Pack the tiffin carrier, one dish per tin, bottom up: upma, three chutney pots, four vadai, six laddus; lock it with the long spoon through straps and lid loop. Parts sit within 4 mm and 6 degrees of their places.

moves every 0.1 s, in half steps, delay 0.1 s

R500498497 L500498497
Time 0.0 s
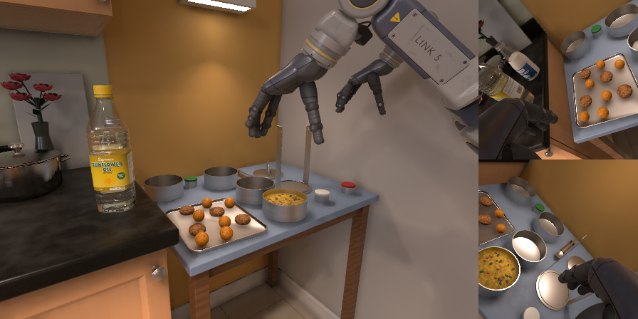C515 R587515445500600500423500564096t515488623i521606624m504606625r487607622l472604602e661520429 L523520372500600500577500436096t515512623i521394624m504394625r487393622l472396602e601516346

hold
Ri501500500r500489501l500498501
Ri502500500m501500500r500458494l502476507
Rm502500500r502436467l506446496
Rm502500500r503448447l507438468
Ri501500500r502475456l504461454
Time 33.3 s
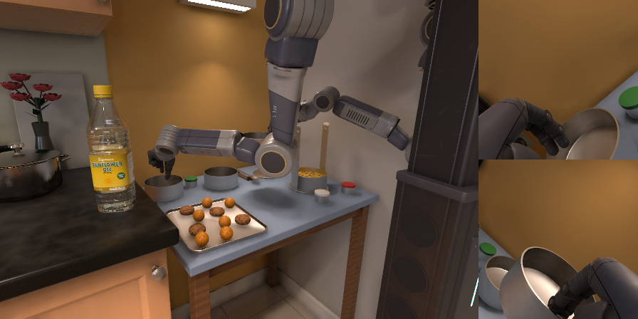C515 R532544491474593528436462567000t515540623i523551626m507552625r490542556l478542551e626541429 L436573476483593534541538417025t515473624i524433625m506433625r490460566l478461560e524539406

R514420514501538501500
R520422512501538501500
R534426509501536501500
R547434505501536499500e464480540
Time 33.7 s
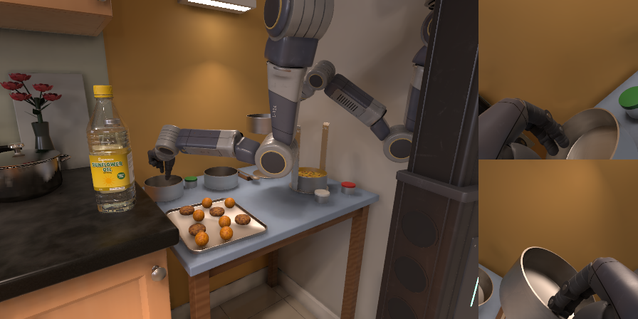C515 R535526495482592535458461582000t515540623i523551626m507552625r490542556l478542551e616538441 L436573476483593534541538417025t515473624i524433625m506433625r490460566l478461560e524539406

R561448503501536499500e475484529
R572462500500536500500
R578482494500536500500
R579498493501536499500
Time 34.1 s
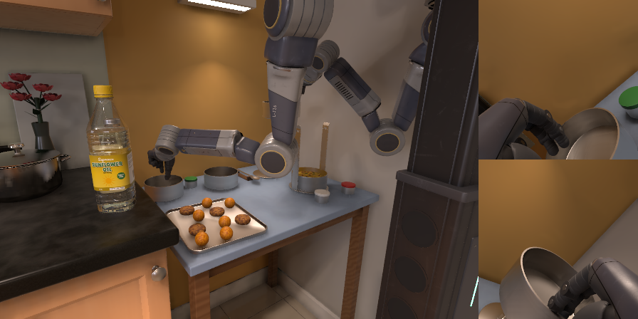C515 R548514496492592538482461590000t515540623i523551626m507552625r490542556l478542551e610535446 L436573476483593534541538417025t515473624i524433625m506433625r490460566l478461560e524538406

R577516493501536499500
R571526493501534499500
R555526494500526497500
R538518496499518499500m497474480r499501499
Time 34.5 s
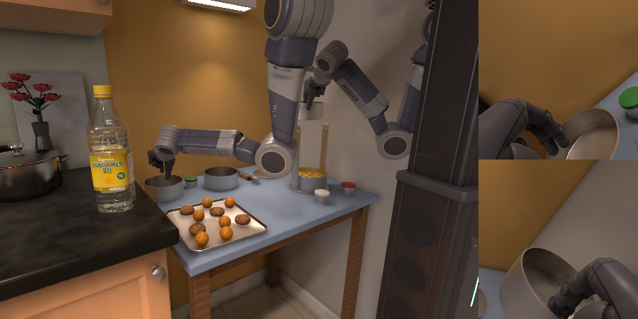C515 R564517495502592540507460591000t515540623i523551626m507552625r490542556l478542551e614538441 L436573475483593534541538417025t515473624i524433625m506433625r490460566l478461560e524538406

R520508498500510500500
hold
hold
hold
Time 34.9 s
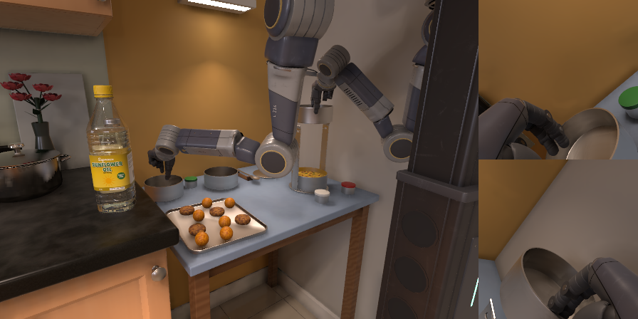C515 R569519494506592539514461591000t514540623i523551626m506552625r490543556l478542551e616539439 L436573476483593534541538417025t515473624i524433625m506433625r490460566l478461560e524538406

Lt500504501i500494502m500504498
R504498499 Lt500516503i498482503m499516486
Lt499529501i496470501m499524467
Lt500533498i493469497m500519456
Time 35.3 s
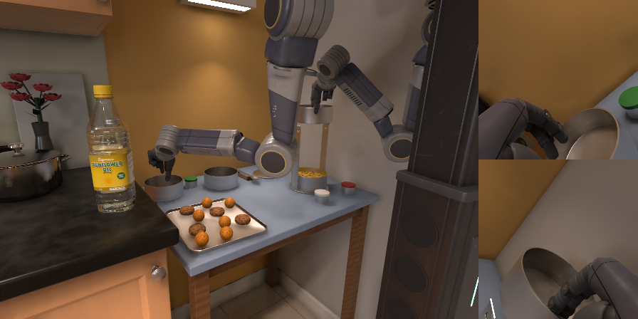C515 R570519494506592539514461591000t514540623i523551626m506552625r489543556l478542551e616539439 L436573476483593534541538417035t515482626i523421628m506444617r490460566l478461560e524538406

Lt500525497i494479496m501507466
Li495490497
Lm500499494
hold
